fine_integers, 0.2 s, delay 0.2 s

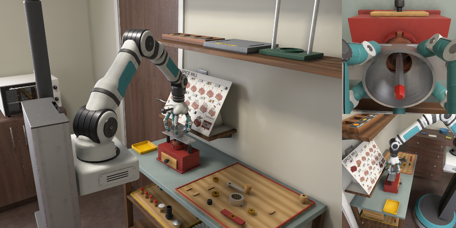R 575 328 201, 0 0 -100, 68 73 0, 81, tips 0 -48 146, 46 -15 146, 29 39 146, -29 40 146, -46 -15 146. Camera -193 -948 818, 46 82 -34, 87 -49 0
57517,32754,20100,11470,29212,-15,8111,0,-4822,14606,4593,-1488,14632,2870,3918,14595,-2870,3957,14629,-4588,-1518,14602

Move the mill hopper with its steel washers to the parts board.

57517,32761,24118,11474,29215,-18,6639,0,-3501,14303,2535,-787,14078,1671,2320,14096,-1671,2260,14129,-2638,-816,14102
